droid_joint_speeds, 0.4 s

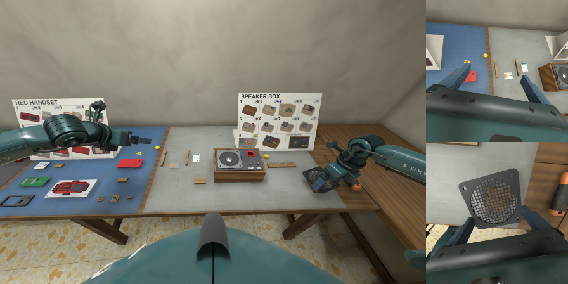R joints 52 74 -69 92 -100 74 -2, 416 -456 64, 0 1 -100, 32 -95 -1, 103. L joints 84 77 -93 120 -123 46 42, 509 297 218, 68 -19 -71, -25 -97 3, 110. Torso joints 440. Base. Head 0 43. Camera 112 0 571, 73 0 -68, 0 -100 0

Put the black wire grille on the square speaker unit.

[0.24, -0.26, 0.11, 0.35, -0.09, 0.46, 0.71, 0.16, 0.00, 0.00, 0.00, 0.00, 0.00, 0.00, 0.00, 0.00, 0.000, 0.000, 0.000, 0.000, 0.00, 0.00]
